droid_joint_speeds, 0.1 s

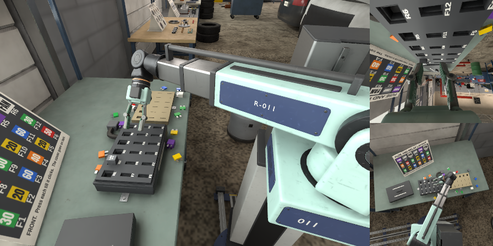R joints 114 86 87 83 38 -106 61, -52 -563 127, 67 5 -74, -13 99 -5, 39. Torso joints 709. Base. Camera 379 -245 537, -75 -23 -62, -30 96 0

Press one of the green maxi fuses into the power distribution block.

[0.18, 0.14, -0.044, -0.044, -0.80, 0.45, -0.38, 0.59, 0.000, 0.000, 0.000, 0.00]
